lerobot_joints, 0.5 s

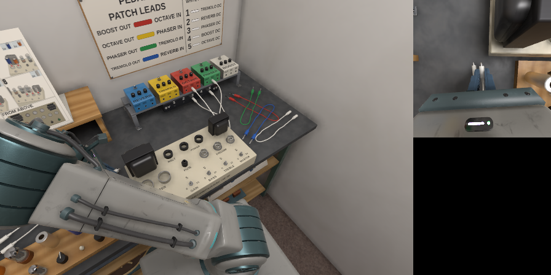R joints -66 41 -40 106 8 49 106, 475 218 48, 6 -34 -94, -99 -17 0, 11. Torso joints 518. Base. Head -30 50. Camera -9 112 665, 56 -32 -76, -50 -87 0
{"j1.pos": -65.9, "j2.pos": 40.7, "j3.pos": -40.1, "j4.pos": 106.1, "j5.pos": 8.5, "j6.pos": 48.7, "j7.pos": 105.9, "grip.pos": 10, "t1.pos": 517.9, "forward.pos": 0.0, "left.pos": 0.0, "turn_left.pos": 0.0, "pan.pos": -29.9, "tilt.pos": 49.6}

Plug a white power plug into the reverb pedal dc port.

{"j1.pos": -55.8, "j2.pos": 27.2, "j3.pos": -37.8, "j4.pos": 111.2, "j5.pos": -4.4, "j6.pos": 39.7, "j7.pos": 73.8, "grip.pos": 0, "t1.pos": 517.9, "forward.pos": 0.1, "left.pos": 0.0, "turn_left.pos": 0.0, "pan.pos": -29.9, "tilt.pos": 49.6}
